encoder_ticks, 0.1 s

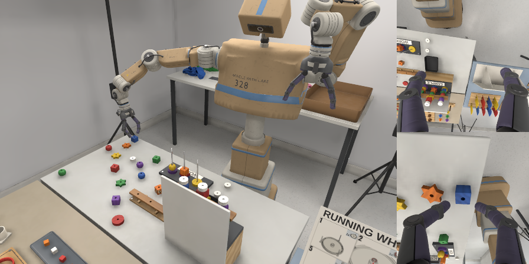R joints 78 77 -127 51 -48 44 -95, 230 -636 853, 5 31 -95, -98 17 0, 42, tips 0 -30 146, 0 29 146. L joints 157 15 -136 86 -78 62 52, 376 249 1284, 3 0 -100, -1 100 0, 126, tips 0 75 146, 0 -74 147. Torso joints 574. Base. Camera 1281 289 1630, -78 -38 -49, -44 90 1
2932,2920,609,2626,1497,2547,963,42,0,-30,146,0,29,146,3829,2214,499,3030,1162,2751,2640,126,0,75,146,0,-74,147,574,0,0,2048

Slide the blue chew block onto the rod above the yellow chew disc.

2887,2903,617,2605,1539,2564,985,43,0,-30,146,0,29,146,3829,2214,499,3030,1162,2751,2640,126,0,75,146,0,-74,147,574,0,0,2048
